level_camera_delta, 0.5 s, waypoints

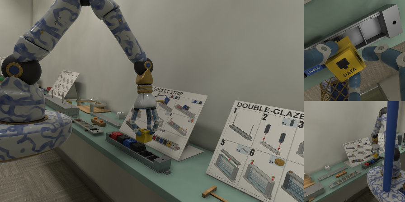R 5 226 718, 16 98 -13, -19 -10 -98, 40, tips 0 -33 147, 18 10 143, -27 16 147. Base. Camera 338, 2 15 99, 99 -10 0

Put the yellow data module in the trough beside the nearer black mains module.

R518504474500513500485t500510497i501501500m508488496 B500500500
